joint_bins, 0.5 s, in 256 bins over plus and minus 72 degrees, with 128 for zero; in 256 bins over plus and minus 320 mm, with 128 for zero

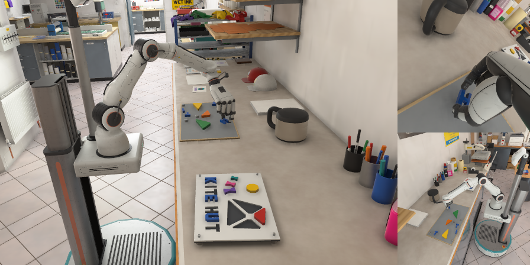R joints -34 36 83 -64 85 89, 652 241 63, 1 0 -100, 45 -89 0, 22, tips 22 38 176, 22 100 178, 9 62 91, -14 59 81, -31 59 73. Torso joints 530. Base. Camera 379 -1397 764, 6 90 -43, 100 -9 -4

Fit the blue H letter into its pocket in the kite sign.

148 97 172 129 89 124 15 128 128 128 128 128 128 128 129 127 128 129 128 128 128 128 128 128 128 128
